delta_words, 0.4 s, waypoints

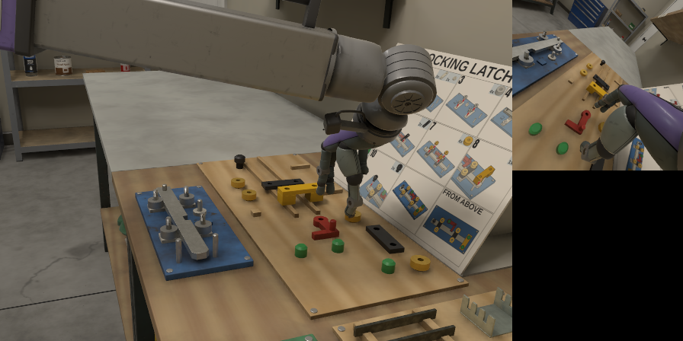R 133 312 725, 0 100 1, -33 -1 95, 67, tips 15 7 122, 23 89 123, 6 89 123, -8 32 78, -18 32 70. Base. Camera 376, 1 35 94, 100 -3 0

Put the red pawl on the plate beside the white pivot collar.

R left 11 down 47 away 15 ccw 2 open 1t500499500i500500500m500500500r500499499l500500501 B500500500
